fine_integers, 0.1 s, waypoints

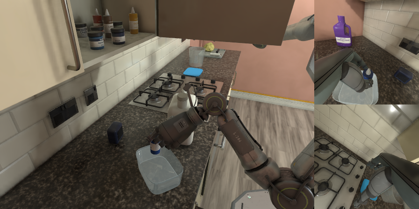R 688 -495 336, 0 0 -100, 100 0 0, 114, tips 18 -13 147, 25 124 148, 5 125 149, -15 125 145, -33 123 122. L 649 392 159, 61 -22 -76, -34 -94 0, 18, tips 18 -30 147, 18 -79 149, 8 -54 75, -12 -51 66, -26 -50 60. Camera 405 899 624, 36 -78 -50, -91 -41 -1
68799,-49549,33622,-22185,-22201,19,11420,1774,-1264,14699,2510,12407,14843,469,12465,14913,-1494,12508,14473,-3343,12295,12239,64874,39230,15872,27952,-4834,10316,1818,1791,-3048,14748,1838,-7912,14911,752,-5380,7461,-1192,-5098,6646,-2620,-4985,6011

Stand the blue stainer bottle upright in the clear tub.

68750,-49588,33568,-22193,-22219,13,11420,1774,-1264,14699,2510,12407,14843,469,12464,14914,-1494,12507,14473,-3343,12294,12239,65120,39209,10452,27894,-4964,10270,356,1891,-4311,14428,2005,-6724,14554,753,-5251,7566,-1207,-5128,6634,-2549,-4937,6051
